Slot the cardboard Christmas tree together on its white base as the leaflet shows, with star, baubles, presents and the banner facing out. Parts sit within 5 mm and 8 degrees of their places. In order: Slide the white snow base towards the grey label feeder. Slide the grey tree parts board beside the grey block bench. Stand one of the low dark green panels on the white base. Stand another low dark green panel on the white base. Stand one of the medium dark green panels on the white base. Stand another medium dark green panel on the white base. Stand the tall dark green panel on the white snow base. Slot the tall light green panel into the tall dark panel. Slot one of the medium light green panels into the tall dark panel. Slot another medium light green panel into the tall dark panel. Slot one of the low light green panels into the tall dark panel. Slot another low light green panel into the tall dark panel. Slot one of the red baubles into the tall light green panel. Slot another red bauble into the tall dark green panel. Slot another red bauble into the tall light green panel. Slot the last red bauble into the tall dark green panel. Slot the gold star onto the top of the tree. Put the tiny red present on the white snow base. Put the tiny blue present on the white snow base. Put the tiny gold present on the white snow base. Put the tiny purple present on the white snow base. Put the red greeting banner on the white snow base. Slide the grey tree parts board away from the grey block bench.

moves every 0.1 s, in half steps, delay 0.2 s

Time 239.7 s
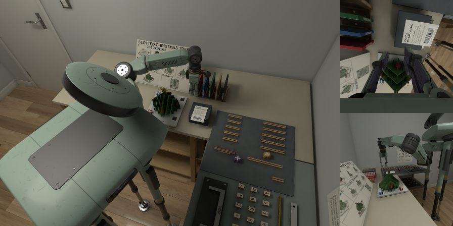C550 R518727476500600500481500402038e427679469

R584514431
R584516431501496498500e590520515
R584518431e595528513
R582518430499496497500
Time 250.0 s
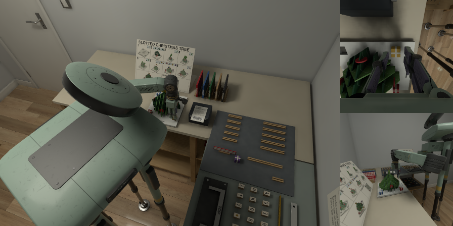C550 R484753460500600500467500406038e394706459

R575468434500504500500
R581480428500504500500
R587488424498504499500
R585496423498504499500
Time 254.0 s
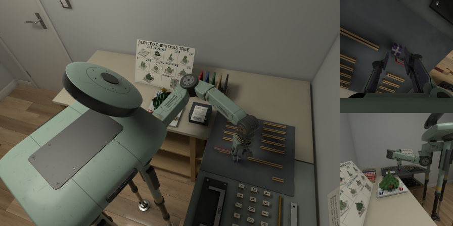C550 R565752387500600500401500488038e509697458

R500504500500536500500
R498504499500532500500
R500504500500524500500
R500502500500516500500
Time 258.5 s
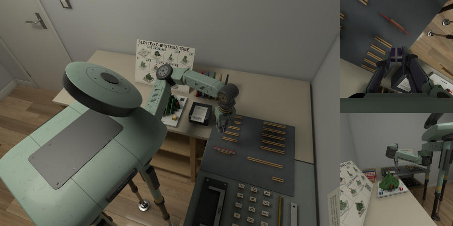C550 R546733419500600500403500474025e476691474

R439500600501474503500e398506508
R440504598502474501500
R440506596502476501500e403498493
R440510598501476503500e405482483
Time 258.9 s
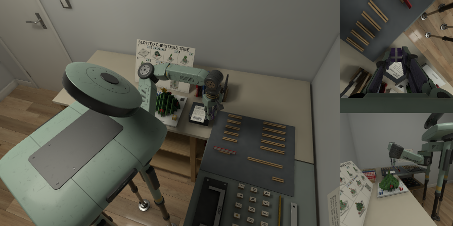C550 R531732442500600499411500453025e447691477

R442514597501474503500
R442516597500474500500
R442522599500474500500
R440526596502472501500
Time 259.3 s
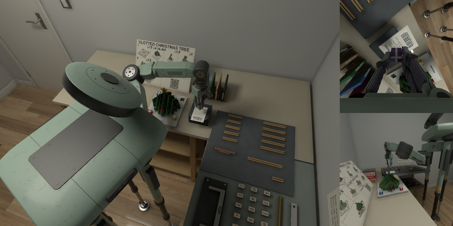C550 R519734463500600500422500438025e429691474

R444530591502470501500
R446536592502468501500
R447548590502464501500
R453554579502464501500
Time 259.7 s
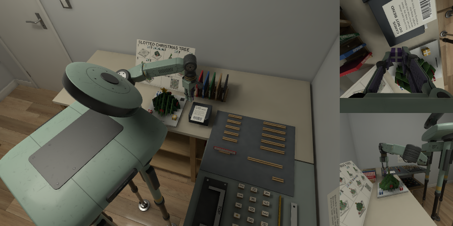C550 R508739481500600499434500425025e420695472

R463556559502464501500
R477552539502468501500
R489544521502476501500
R497530508501484498500
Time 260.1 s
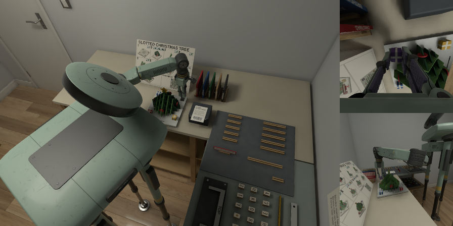C550 R498750497500600499456499410025e413700470

R499514502
R500502500500498500500
hold
hold
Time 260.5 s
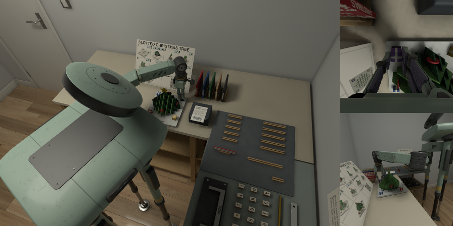C550 R496757500500600500468500405025e411703470

R500502500
R500504500
R500508500
R500510500
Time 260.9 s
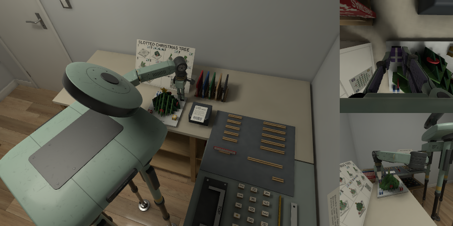C550 R496757500500600500468500405025e411703470

R500510500
R500510500
R500510500
R500510500
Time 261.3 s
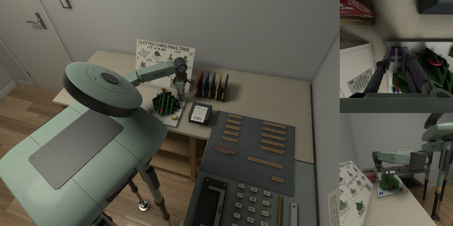C550 R496759500500600500468500405025e411704470

R500510500
R500510500
R501508498500500500510
R501506498500500500508
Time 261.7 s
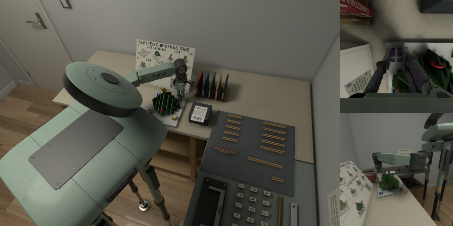C550 R496761500500600500468500405025e411705470

R500502500
hold
hold
hold
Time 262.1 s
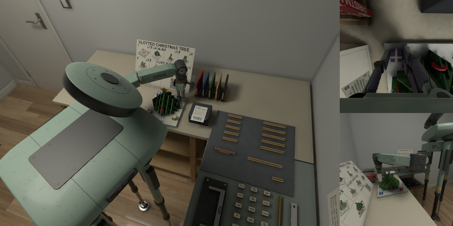C550 R496762500500600500468500405033e411705470

R500484500
R501466498500500500481
R506450487
R513442475
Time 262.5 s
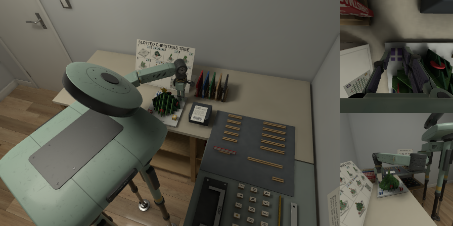C550 R496760500500600500468500405033e411705470

R527442452
R538450430
R547462417
R549472411
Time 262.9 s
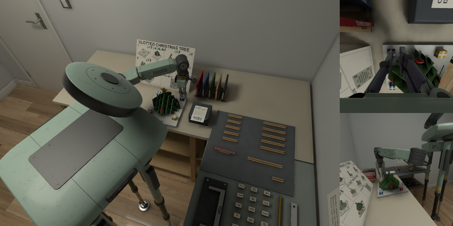C550 R500748493500600500468500405014e413698470

R550482407
R551488405
R552492408498502499500
R552496408
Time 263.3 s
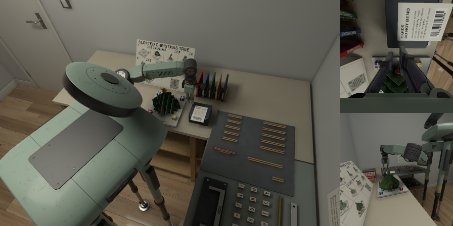C550 R511743473500600500468500405014e420692471

R550498407
R550500407500500500500
R550504407
R552506408
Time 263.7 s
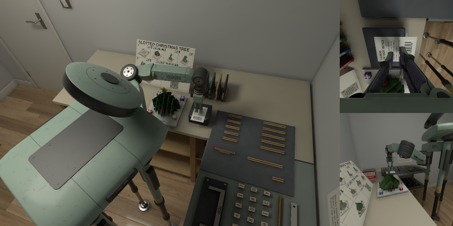C550 R523742451500600500467500406014e436686474

R552508408e590506509
R551510405e600524510
R550514407e599514501
R549514409
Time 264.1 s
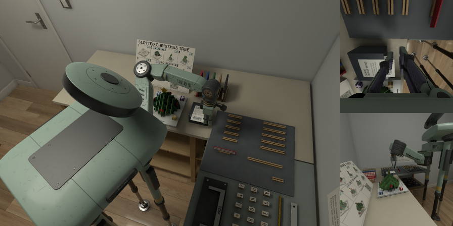C550 R532743433499600501467500406014e450684475

R549518409498502499500
R549520409e602512479
R544522420e595534481
R537526432e581528479
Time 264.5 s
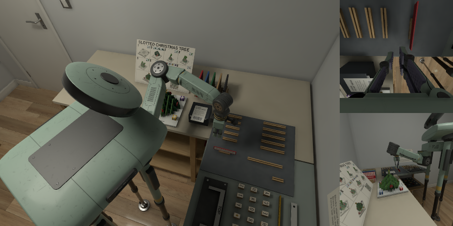C550 R543747413499600500467500406014e472685473

R526524454e553514482
R515520473e529508489
R506512487
hold
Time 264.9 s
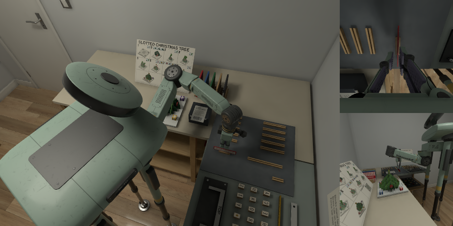C550 R550752401499600500466500406014e489689468

R500500500
hold
R499502502
R500508500
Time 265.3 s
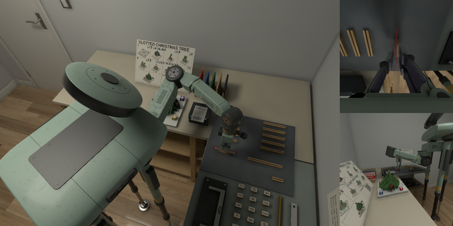C550 R551753400500600500466500406014e491690468

R500516500
R500524500
R500528500
R500530500
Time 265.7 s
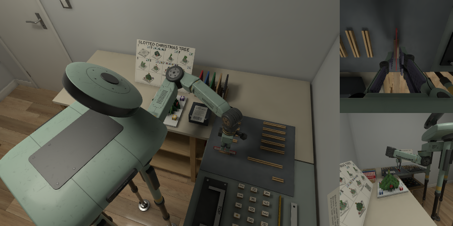C550 R551756400500600500466500406014e491691468

R500526500
R500518500
R500512500
hold
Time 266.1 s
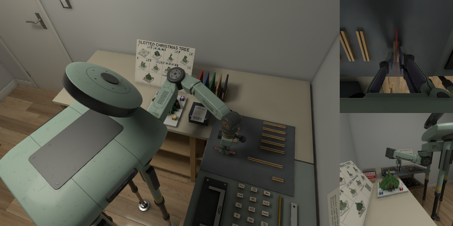C550 R551761400500600500466500406014e492694468

hold
R500500500501500498486
hold
hold
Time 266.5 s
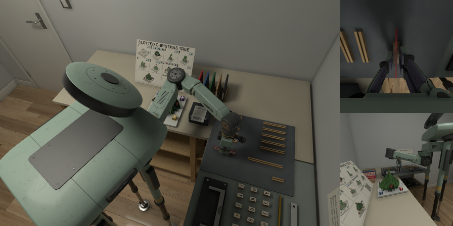C550 R551762400500600500466500406014e492694468

hold
hold
hold
hold
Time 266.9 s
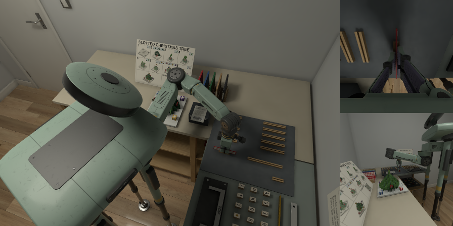C550 R551762400501600500466500406002e492694468

hold
R500482500
R497462503
R487444515
R473436529
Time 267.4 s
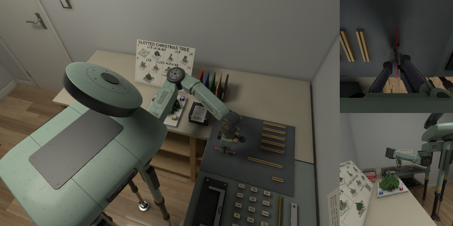C550 R550760400501600500466500406002e491693468

R453438547
R435448561
R422460571
R416472573e386512525
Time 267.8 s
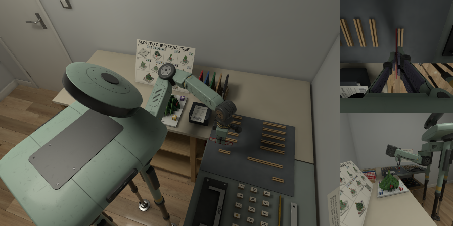C550 R543747407501600500466500406002e482688471

R415482573e386522519
R411486571501498503500e380526513
R408492568
R406496568
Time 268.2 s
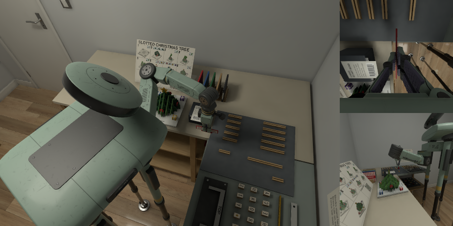C550 R526741423501600500466500406002e457690477

R405502563e362508473
R404506561e358500457
R401508557e360498440
R401510556e368510433
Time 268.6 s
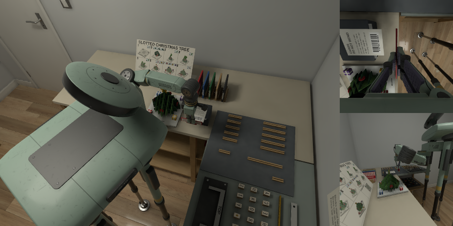C550 R505740437501600500467500406002e428695475

R400516553e374504418
R399522549e385522415
R398528546e394522406
R401534543e408520402
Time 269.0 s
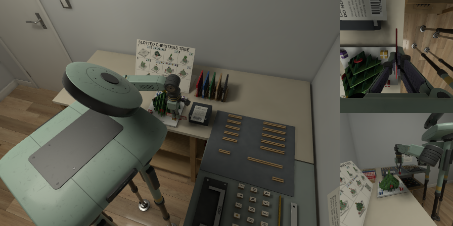C550 R484743448501600500467500406002e399697461

R414542537501498503500e429530417
R430546527e449542437
R454546516e469540460
R478536508e485524480
